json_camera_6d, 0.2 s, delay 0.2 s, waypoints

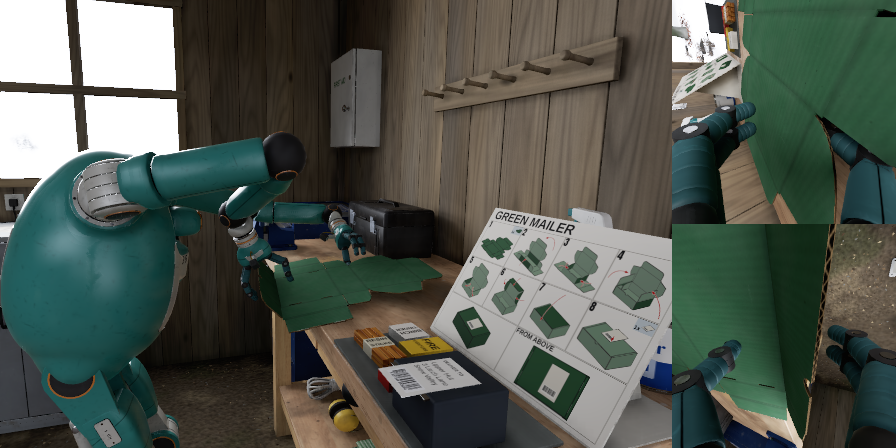R -177 169 1186, 34 83 44, -90 42 -9, 90, tips 0 -54 146, 12 53 147, -12 53 147. L 64 113 1342, 33 62 -71, -20 79 59, 59, tips 0 39 146, 12 -37 147, -12 -37 146. Base. Camera 375, 1 -99 -16
{"right": {"position": [-0.177, 0.169, 1.186], "rotation": [0.257, 0.366, -0.894, -0.903, 0.420, -0.088], "gripper": 0.090, "thumb": [0.000, -0.054, 0.146], "index": [0.012, 0.053, 0.147], "middle": [-0.012, 0.053, 0.147]}, "left": {"position": [0.064, 0.113, 1.342], "rotation": [-0.923, 0.051, -0.382, -0.200, 0.785, 0.586], "gripper": 0.059, "thumb": [0.000, 0.039, 0.146], "index": [0.012, -0.037, 0.147], "middle": [-0.012, -0.037, 0.146]}, "base": [0.000, 0.000, 0.000]}

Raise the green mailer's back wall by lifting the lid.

{"right": {"position": [-0.171, 0.168, 1.188], "rotation": [0.248, 0.349, -0.904, -0.917, 0.386, -0.103], "gripper": 0.105, "thumb": [0.000, -0.061, 0.145], "index": [0.012, 0.060, 0.147], "middle": [-0.012, 0.060, 0.147]}, "left": {"position": [0.063, 0.113, 1.342], "rotation": [-0.923, 0.050, -0.382, -0.200, 0.785, 0.587], "gripper": 0.059, "thumb": [0.000, 0.038, 0.145], "index": [0.012, -0.036, 0.147], "middle": [-0.012, -0.037, 0.147]}, "base": [0.000, 0.000, 0.000]}
